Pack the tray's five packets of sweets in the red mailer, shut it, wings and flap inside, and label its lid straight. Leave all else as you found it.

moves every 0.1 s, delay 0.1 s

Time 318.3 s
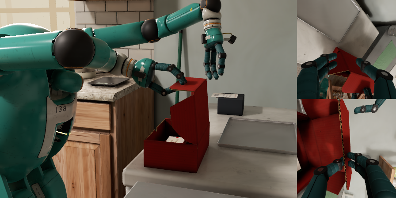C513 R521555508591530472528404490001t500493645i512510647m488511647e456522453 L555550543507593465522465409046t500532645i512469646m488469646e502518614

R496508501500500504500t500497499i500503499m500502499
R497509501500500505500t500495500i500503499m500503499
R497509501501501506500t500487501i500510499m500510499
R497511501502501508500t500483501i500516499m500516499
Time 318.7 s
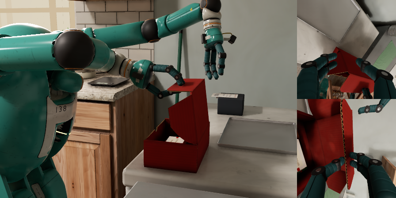C513 R519558508590534472533406489014t500487645i512517647m488518647e456522454 L555550543507593465522465409046t500532645i512469646m488469646e502518614

R499512500503500510500t500486500i500516498m500516498
R500513499503500513500i500512499m500511498e498498497
R501513499504500516500t500496500i500506499e498495497
R503511499505500518500i500501500
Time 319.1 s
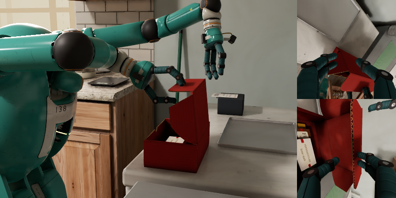C513 R518562509583550474547413485046t500473645i512536646m488536645e455522453 L555550543507593465522464409046t500532645i512469646m488469646e502518614

R504509498505500518500i500497500m500496500
R504507498504500516500i500494500m500494500
R503505498503500512500i500492501m500492501
R501503499502500508500i500491501m500491501
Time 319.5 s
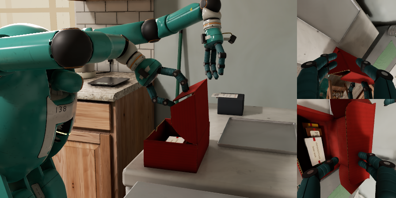C513 R519564508571567477564426480046t500472646i512535646m488535646e455521452 L555550543507593465522464409046t500532645i512469646m488469646e502518614

R497497500i500491501m500491501
R493491501i500491500m500491500
R491485503501500503500i500493500m500493500
R490481503501500504500
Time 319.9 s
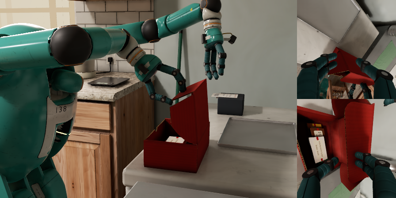C513 R516561509568570478566428479038t500472646i512527647m488527647e454518452 L555550543507593465522465409046t500532645i512469646m488469646e502518614

R493477502502500505500e497482501
R497474499502500506500
R498473492502498508500i500500499m500501500
R498475482502495509500i500502500m500503500
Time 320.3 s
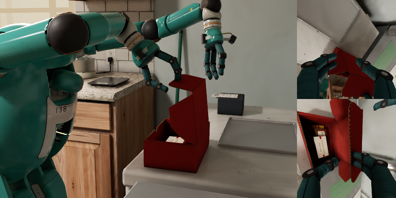C513 R514550508562576481573435478035t500472646i512524647m488525647e452511451 L555550543507593465522464409046t500532645i512469646m488469646e502518614

R495482469502491510500i500503500
R492490458503487511500m500501500
R493495455503485511500
R497498457503485511500
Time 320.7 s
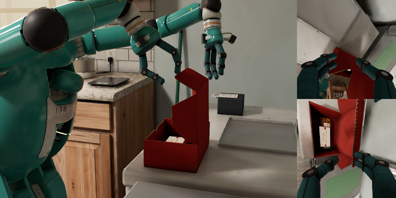C513 R511544493552585495584447489038t500472646i512527647m488527647e440511437 L555550543507593465522464409046t500532645i512469646m488469646e502518615

R509505464503484510500
R522511471504484509500
R531515474504484509500
R533516477504484508500
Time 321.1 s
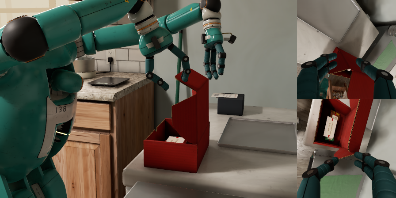C513 R518548480539591512591460507038t500472646i512527647m488527647e437516433 L555550543507593465522465409046t500532645i512469646m488469646e502518615

R532516479504485508500
R528514482503487507500
R519510488502491504500
R510505493501495502500
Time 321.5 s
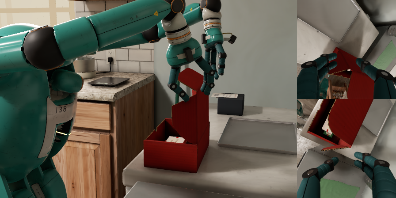C513 R529554473527593524592468523038t500472646i512527647m488527647e445520440 L555550543507593465522465409046t500532645i512469646m488469646e502518614

R504502496
hold
hold
R500500500
R500501501 L499502500
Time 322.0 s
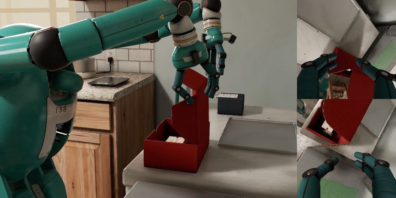C513 R530555472526593524592468524038t500472646i512527647m488527647e446520441 L555550543507593465522465409046t500532645i512469646m488469646e502518614

R500504504 L495507497
R499509508500499499500e499501499 L491514494500499499500
R499513512 L487520492
R498513513500501499500 L486520492500498499500
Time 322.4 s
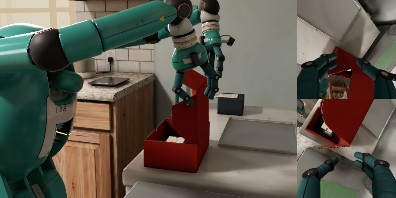C513 R530557474527593524591467525038t500472646i512527647m488527647e446521441 L552554541508593465523464409046t500532645i512469646m488469646e502521617

R497511512501506501500 L488516493500494502500
R497505509503511503500 L489508494499489504500
R496502509505514503500 L490503495498486505500
R495502510505514503500 L490502495498484506500
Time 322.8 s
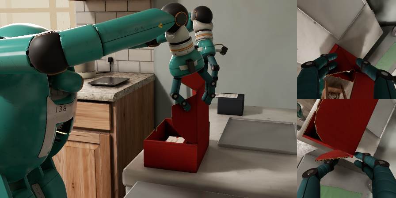C513 R529561478527593523594469513038t500472646i512527647m488527647e446522440 L547560538509593465534465413046t500532645i512469646m488469646e502523619

R496501511503511502500 L489501494499485505500
R497501512502506500500 L489501493499488503500
R496502513500501498500 L488502493498493501500
R493503512498498496500 L487504494498497498500
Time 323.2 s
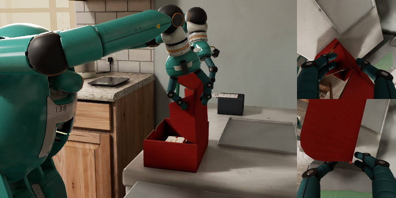C513 R527561483529593523596470499038t500472646i512527647m488527647e445523440 L543560536510593465553465422046t500532645i512469646m488468647e501523620

R489505511497497493500t500501500 L484505498498500494500m500502500
R486507508497497491500 L482507502498502491500
R482510508496496489500 L480511505498503489500
R480513508495496488500e479503482 L478515505497504487500m500502500
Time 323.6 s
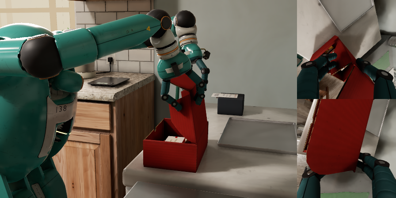C513 R522563487538590520592461505038t500472645i512527647m488527647e440525434 L536563535519591462548458423046t500532645i512469646m488468647e500525627

R480517508495497487500 L478519505497504486500
R481518507496498487500 L480520505497503487500
R483521506496499487500 L483522505497502487500
R487520505497500488500 L486522504497501488500e495510514
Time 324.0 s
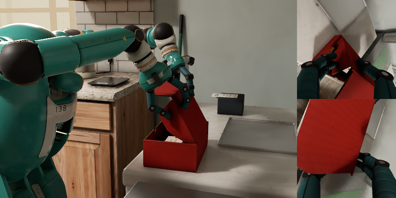C513 R514571490554583515582444512038t500472646i512527647m488527647e432528428 L527570537535583457535446423047t500533645i512469646m488469647e497529637

R491514504499500492500 L490517503498501492500
R495508502499500495500 L495510502498500495500t500498500
R499504501 L498506500m500502500
hold
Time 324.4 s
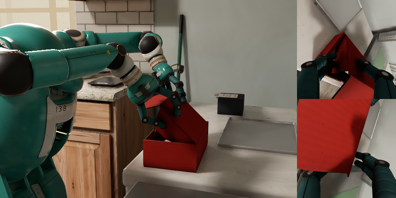C513 R510576491563577513576436514038t500472646i512527647m488527647e429531426 L524576538544577454527440425047t500533645i512469646m488469647e496532640

Lt500497500
hold
R500499499500501500500
R498494495501503502500
R495487492501506505500
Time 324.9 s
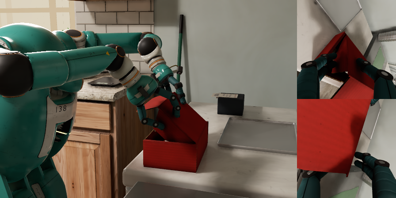C513 R510576491562577512576437513039t500471646i512527647m488527647e429531426 L523576538544577454527439425047t500533645i512469646m488469647e496532640

R490480495501511509500
R486477499501514511500t500502499 Lt500497500
R484476503501516512500
R484476507500516512500
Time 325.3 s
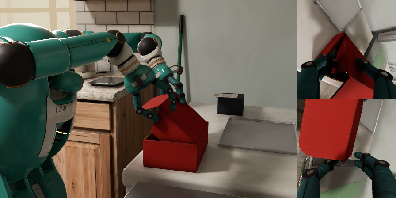C513 R506567489553585504585447499038t500472645i512527647m488527647e432523429 L523576538544577454527439425046t500532646i512469646m488469647e496532640

R488478514500516512500e524478520
R494483522500515511500t500499500
R503490532499512508500
R509497538499509506500 Lt500497500m500503499
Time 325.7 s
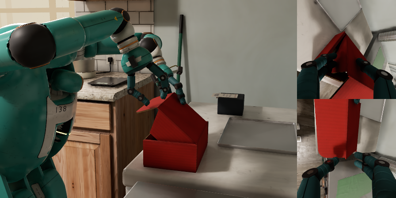C513 R501559496538592494590461479037t500473645i512527647m488527647e444516440 L523576538544577454527439425046t500532646i512469646m488468647e496532640

R511509530500505506500
R510518516501503505500
R509522504
R507521500500500498500 L502500501
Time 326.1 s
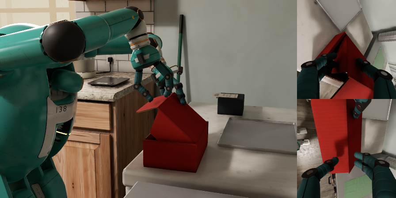C513 R505564507530595491591469472038t500472645i512527647m488527647e452519449 L524576538544577454527440425046t500532646i512469646m488469647e496532640

R504516499497500491500 L506496509
R501512500496500485500t500500501 L511491520500498500500m500504500
R499508500495500482500 L509485534498493500500t500501500
R499509500495500481500e497503496 L504484546497488501500t500502500m500502500
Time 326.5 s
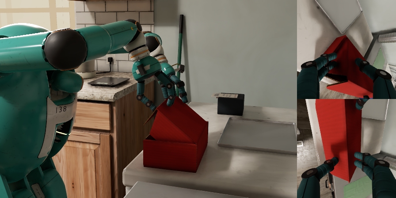C513 R507570506544589487585455474038t500472645i512527647m488527647e452522447 L526573544545577455529440426043t500530646i512469646m488471646e493529647

R499509501495500480500 L505486552497486501500m500498500
R498509501494499480500 L510491553497487501500e469481540
R496511501494499481500 L516497553497489501500t500501500e466482538
R496512502495500482500 L521502551497491500500e466485533
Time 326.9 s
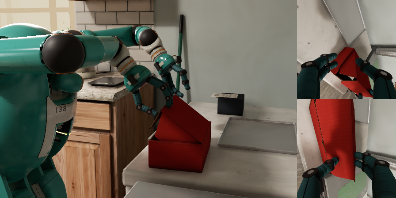C513 R506573507567572480569430479037t500472646i512527647m488527647e452525447 L529568567552575461543437436045t500531646i512469646m488470646e479522664

R495515502496500485500 L523504551498493500500
R493517503497500489500 L524505551498493500500
R493514503500500499500t500499500 L524505551497493500500
R494509502503500509500 L523505551497493500500
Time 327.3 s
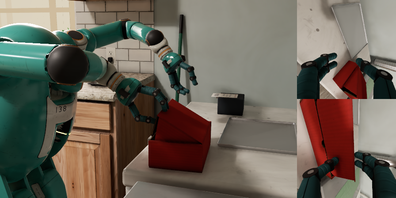C513 R504578507579557477554418483040t500472646i512529647m488530647e453531449 L539570589557574464550434444045t500532646i512469646m488470646e466516674

R494508502504500516500t500499500i500496499 L523505550498492500500
R495506501505500519500t500501500i500498499m500497499 L523505550498492500500
R496506501506500520500t500506499i500497499m500496499e497492496 L524505552498493500500
R495508501505500519500t500507498i500496499m500496498 L524505552497493500500
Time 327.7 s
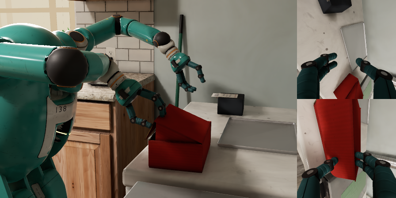C513 R501582508563575481572434478041t500471646i512529647m488530647e452530447 L549572612561573468556432452045t500532646i512469646m488470646e458512678

R496510501505500518500m500496499 L523505551497492500500
R496511501505500518500t500504499i500496499m500495499 L523505550498492500500
R497512501505500515500t500495501i500499500m500499500 L523506550498492500500
R498512501503500511500i500500501m500499501 L522509548497491500500
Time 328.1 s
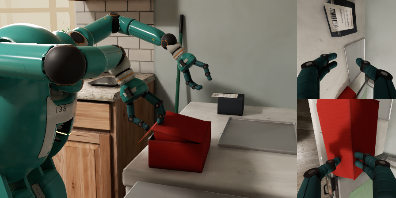C513 R499586509541590488586457474032t500478644i512527646m488527646e452530447 L559574634564572472561431461045t500532646i512469646m488470646e456512679

R499511500502500506500i500500501 L519515542496489499500
R499510500501500503500 L515518534495488499500
Rm500498500 L509516522496490499500
L505510512497494499500
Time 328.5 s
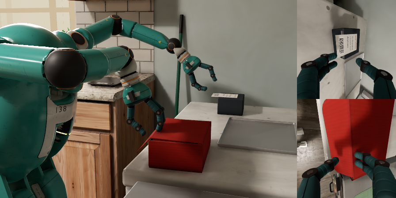C513 R498589509534593490589464473039t500472645i512528647m488529647e452532447 L566580651568569478565428476046t500532646i512469646m488470646e458515679

Rm500497500 L503505505499497499500
L501501501500499500500
Ri500498500m500496500
hold
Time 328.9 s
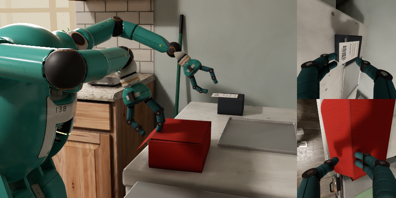C513 R498589509534593490589464473039t500472645i512528647m488529647e452532447 L567582653570569479565427480046t500532646i512469646m488470646e458515679

L501500500
Ri500497500m500495500
R502500499500499500500
R504490499499498497500
R507481498498498493500m500495499
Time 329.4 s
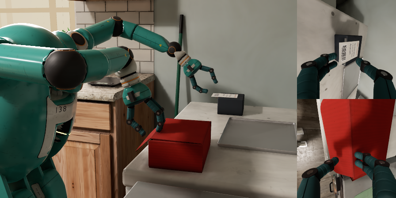C513 R498589509535593490589464474037t500472645i512526647m488527647e452531447 L567582653570569479566427480046t500532646i512469646m488470646e458516679

R509476497497498490500i500501500m500498500e498484498
R508481497498499491500
R506486498498500493500m500502500
R504493499m500503500
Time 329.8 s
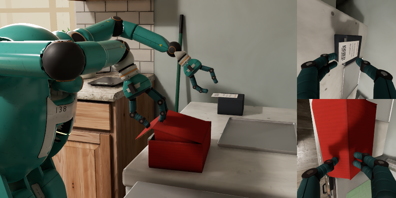C513 R502580508547588488584452477036t500472645i512526647m488524647e451526446 L567582653570568479565427480046t500532646i512469646m488470646e458515679

hold
hold
hold
R500493499501499501500t500492501i500509500m500509500
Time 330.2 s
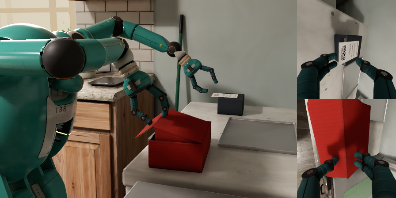C513 R503579508548587487584450477038t500472645i512527647m488526647e451526446 L567582653570569479565427480046t500532646i512469646m488470646e458515679

R501485498501499503500t500490500i500510500m500511500
R502479498501500505500m500509500
R502478498501500506500
R505478498501500506500
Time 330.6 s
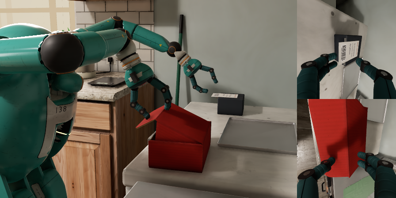C513 R503571507543590489587456477056t500462645i512536647m488536647e451521446 L567582653570569479565427480046t500532646i512469646m488470646e458515679

R508479497501500506500
R510480497501500505500
R510481497501500505500
R507485498501500504500
